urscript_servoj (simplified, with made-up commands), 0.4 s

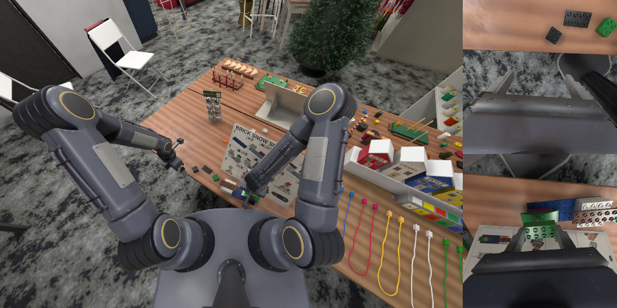R joints -5 56 18 138 -108 41 -31, 283 -103 93, 13 -6 -99, 40 91 0, 62. L joints 15 40 -1 115 -45 27 -11, 401 282 111, 0 0 -100, -59 -81 0, 107. Torso joints 576. Base. Head 0 58. Camera 42 1 835, 53 0 -85, 0 -100 0
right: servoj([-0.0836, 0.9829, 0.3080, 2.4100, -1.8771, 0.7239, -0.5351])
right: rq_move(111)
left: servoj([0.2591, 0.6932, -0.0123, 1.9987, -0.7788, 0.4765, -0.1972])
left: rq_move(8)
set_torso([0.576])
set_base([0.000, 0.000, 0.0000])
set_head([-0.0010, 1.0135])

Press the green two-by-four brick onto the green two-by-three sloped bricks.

right: servoj([-0.0761, 1.0236, 0.3043, 2.4094, -1.9354, 0.7378, -0.4839])
right: rq_move(134)
set_base([0.000, 0.000, 0.0001])
set_head([0.0002, 1.0114])
